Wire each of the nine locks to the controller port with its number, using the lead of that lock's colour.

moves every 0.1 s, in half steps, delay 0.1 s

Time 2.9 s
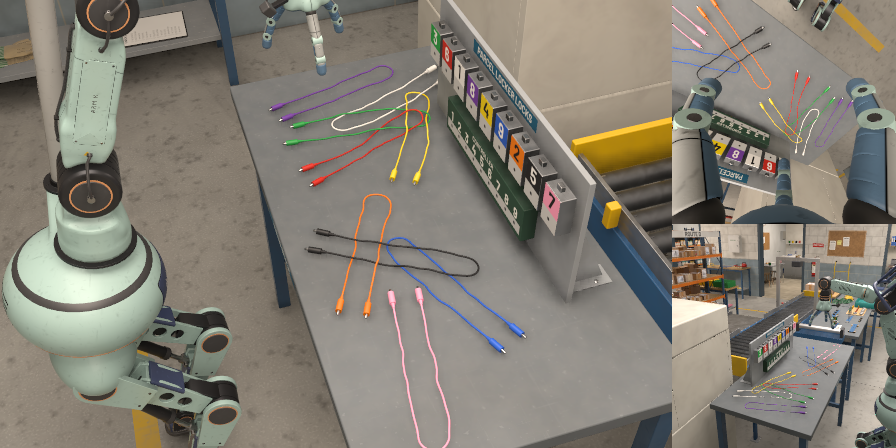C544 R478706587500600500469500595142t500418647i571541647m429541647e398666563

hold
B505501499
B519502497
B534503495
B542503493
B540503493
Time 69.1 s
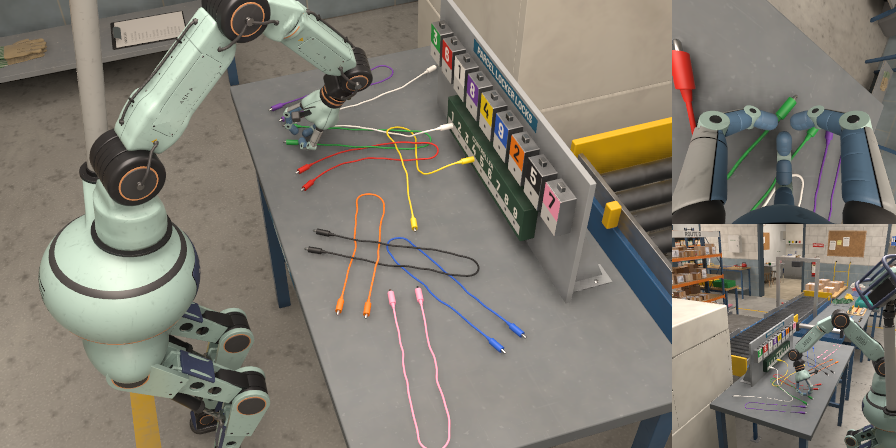C544 R462803640445582516485472595017t500484633i514508632m486508633e446691595

R492518501
R496512501
R498508500
Rt500505500i496498500m504497500
hold
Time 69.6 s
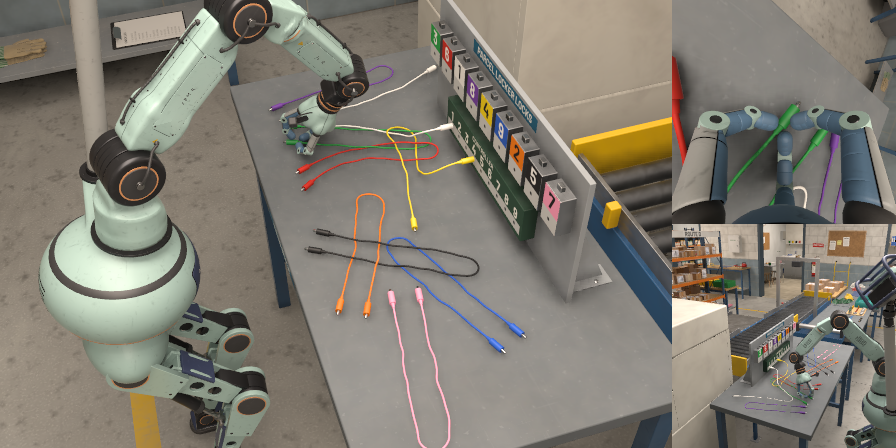C544 R461805640445582516485472595015t500485632i514508632m488509633e447691596

hold
Rt500499500i500500501m504496500
Rt500500499i499499499m500499499
Rt500504498i495497497m504496496
Rt500504498m504497496
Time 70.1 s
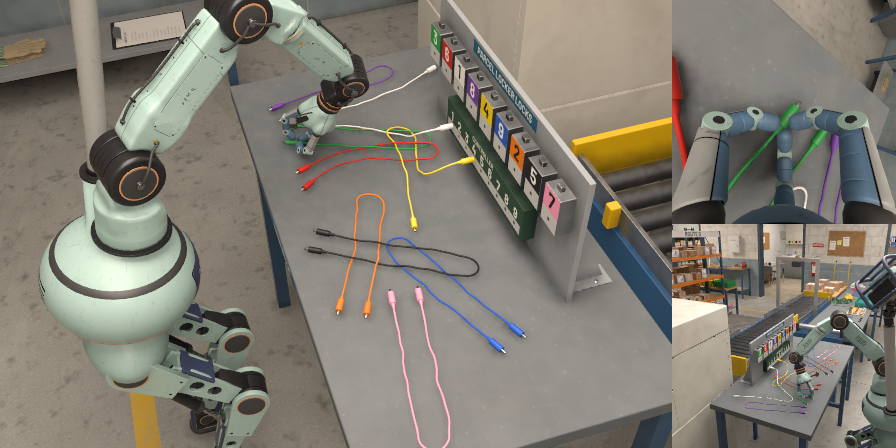C544 R461805640445582516485472595011t500487632i513507632m491506633e447692596

Ri496498498
Ri498499500
hold
hold
Ri500500502
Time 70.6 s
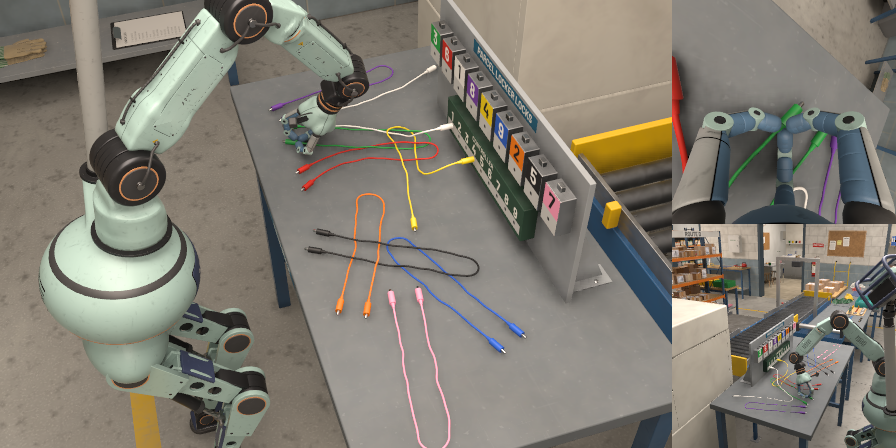C544 R461805640445582516485472595007t500488632i510506630m492506632e447692596

hold
hold
Rm502496498
hold
hold
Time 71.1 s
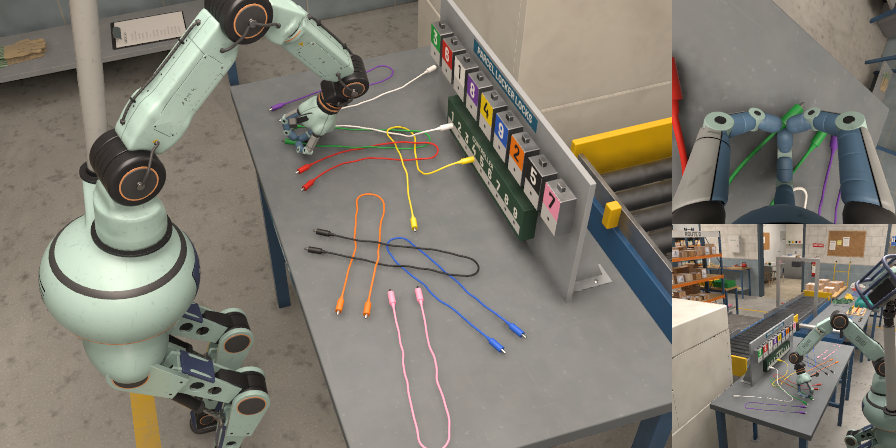C544 R461805640445582516485471595006t500488632i511506630m492505632e447692596

hold
Ri497499500m503498498
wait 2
R504474497501508494500
R511444492500522486500
R526434482500542482500t500503499i498499500m504497497
R539442475497558480500t500504498i497498499m505496496
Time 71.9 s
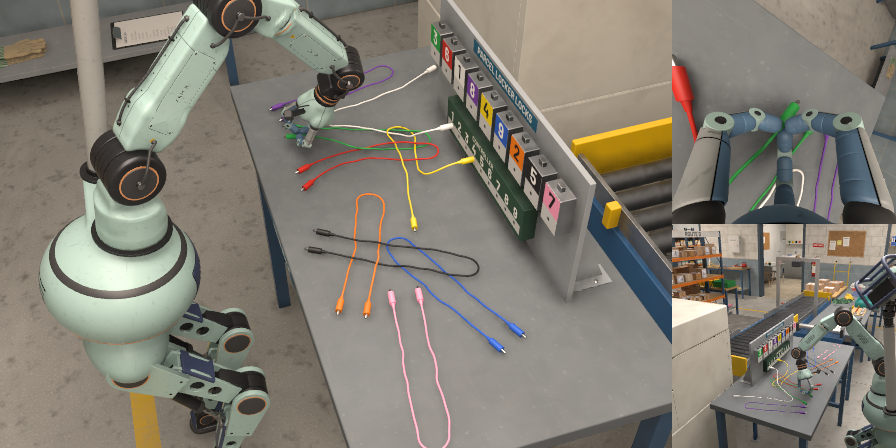C544 R463798639453585522494472596005t500489632i508505630m492506632e442686592

R549454473496566482500t500505498m506495496
R553464471498570486500t500505497i497498498m506495495
R556474468501570490500t500506497i497498498m507494494
R558478468501570492500i496498497m508494493
R560482468503570494500t500507496i495498497m509493493
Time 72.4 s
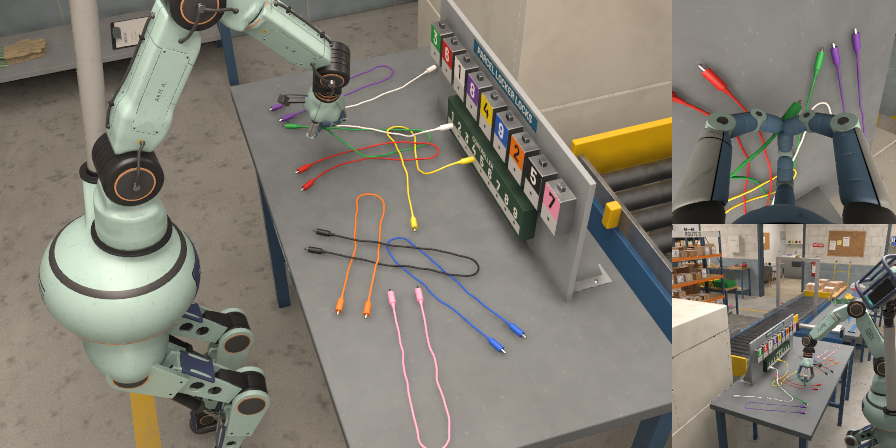C544 R480787631488590542554471579002t500490632i506503629m493506632e429673578

R562486468507570495500i495497496m510492492
R564490465510570497500t500508495i494497496
R566492465512570500500i493496496m511491491
R568494467514568502500t500509494i493496495m512491490
R572496464518568502500t500510493i492496494m513490489
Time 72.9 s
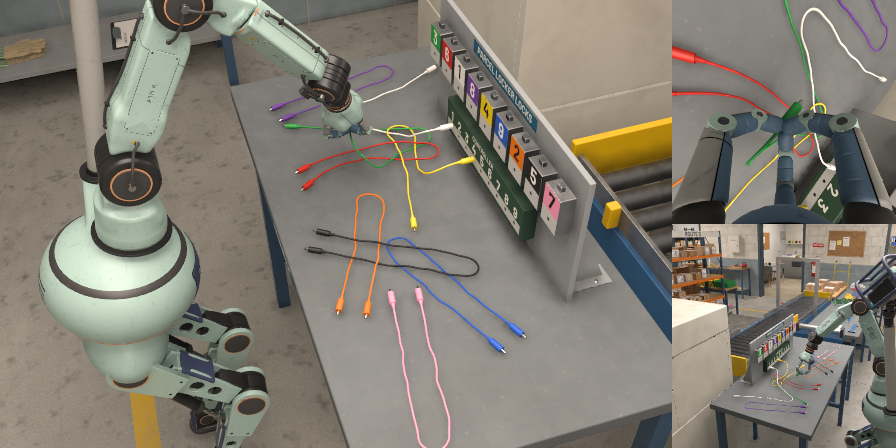C544 R496784623516586548588466532001t500491632i506503629m493506633e426671574

R574500464521568503500i491495493m514490488
R574502466523568505500
R576504468525566507500t500512492i490494492m515489486
R580504467529564506500
R585508469531562508500t500512491i489494491m516488485
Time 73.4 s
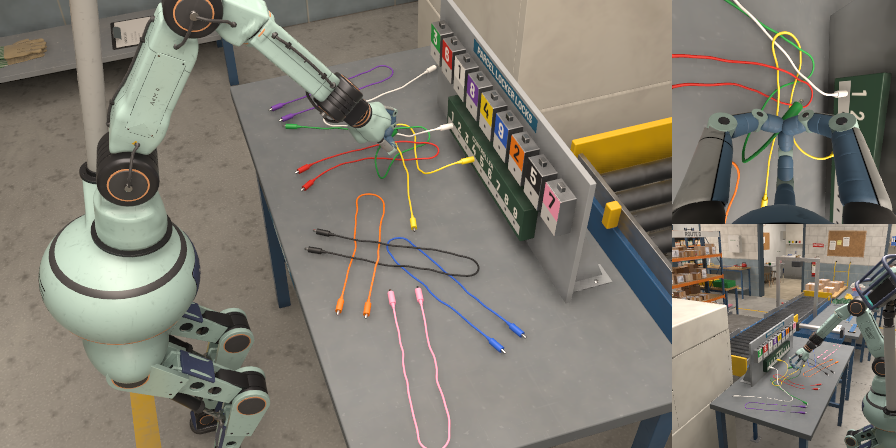C544 R518784614542578547590472467001t500491633i506503629m493506633e431673572

R589512470535562507500
R586516477535554505500
R579518484531546504500
R568520493522530501500
R553518501512516498500
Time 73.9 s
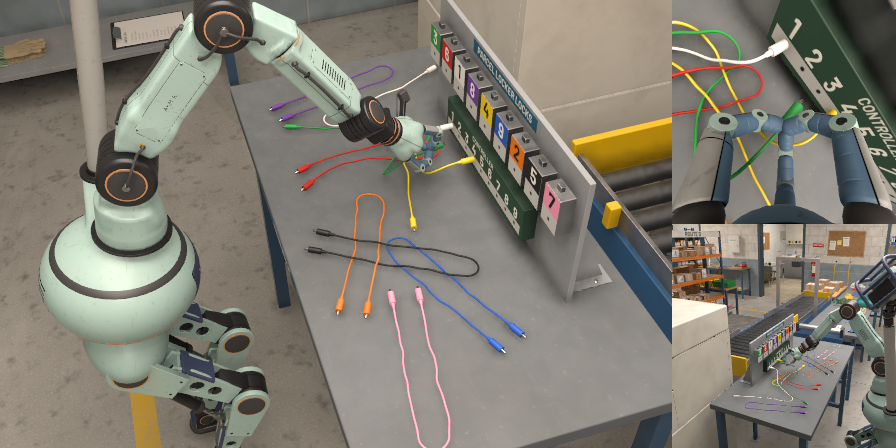C544 R540788607560567544563495423001t500491633i506503630m493507633e443681572

R531512504
R510504503502500498500t500511492i490495493m514489487
Rt500509494i492496495m512491490
hold
R500498502500502500500
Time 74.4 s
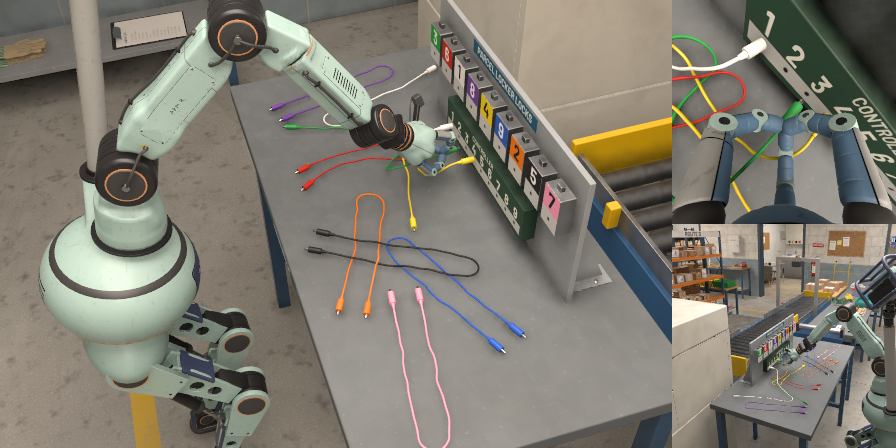C544 R546790607562565544560497420001t500491633i506503630m493507634e449686572

R503498506499504506500m512490489
R507498507497508510500
R509500507495510511500
R511498505495508511500
R508498503
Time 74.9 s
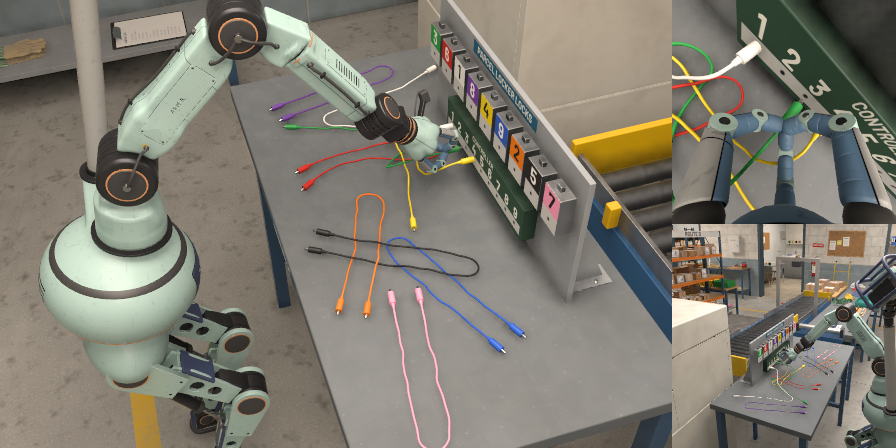C544 R547790608559570539555499417001t500491633i506503630m493506634e448686574

R508498501
R508500503500502500500
R510500503
R513500504
R515500504
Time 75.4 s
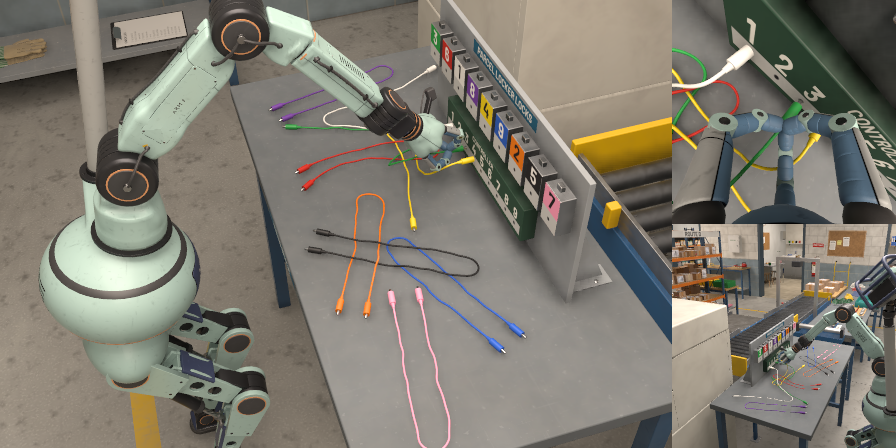C544 R550790609559572538554500416001t500491633i506503630m493506634e449687574

R517500506t500511492i491495493m514490487
R521500505t500512492i490494492m516489486
R523500505t500513490i488494490m517489484
R523502505
hold
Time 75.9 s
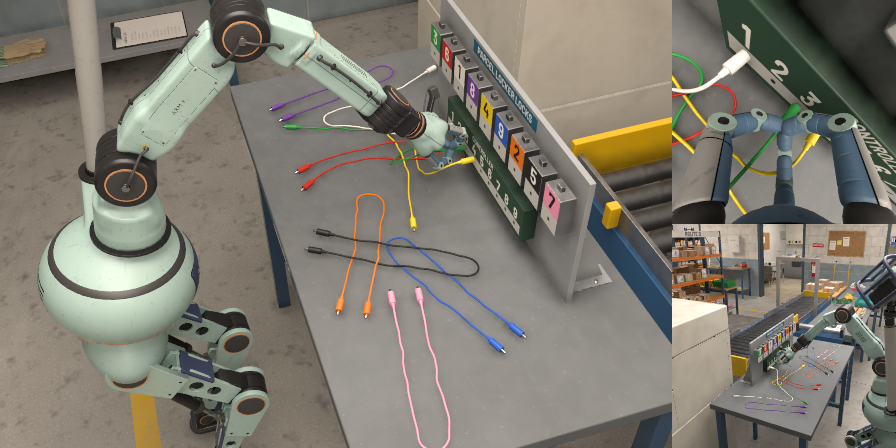C544 R551789609558572538554500416001t500490633i505502629m492505633e451688575

Rt500514491i489494491m518489485
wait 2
R523504507
R527504509
R527504509
R525502507
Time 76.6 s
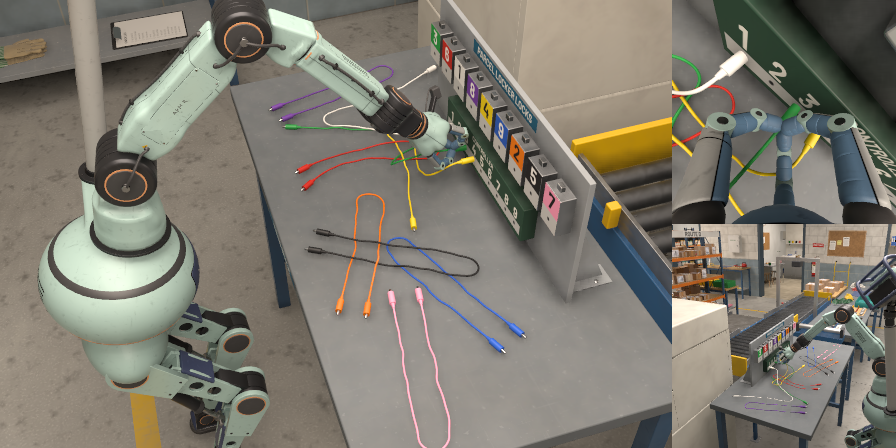C544 R552789609558572538554500416001t500490632i505502629m491505633e451688575

hold
hold
R510502503t500513492i491495492m517490486
R498502498500500502500t500506496i498499498m508495493
R496500499t500497499i506504502m498501498
R496496499t500494500i509506503m494503499
